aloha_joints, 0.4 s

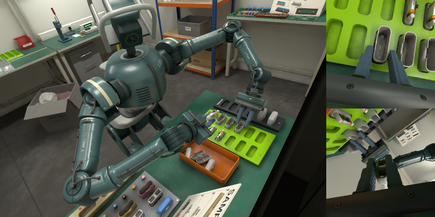R joints 65 47 -65 119 112 -40 -11, 394 13 143, 1 94 -35, -91 16 39, 17. L joints 110 55 -124 102 -45 49 -67, 462 167 35, 1 -62 -79, -100 0 -1, 27. Torso joints 265. Base. Camera 667 -430 643, -59 50 -63, 73 67 -15
[1.914, 0.953, -2.159, 1.772, -0.794, 0.854, -1.170, 0.25, 1.130, 0.821, -1.138, 2.073, 1.950, -0.696, -0.191, 0.16, 0.265, 0.000, 0.000, 0.000]

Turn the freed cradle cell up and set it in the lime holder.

[1.932, 0.962, -2.155, 1.776, -0.792, 0.873, -1.162, 0.28, 1.107, 0.818, -1.117, 2.074, 1.936, -0.709, -0.328, 0.00, 0.265, 0.000, 0.000, 0.000]
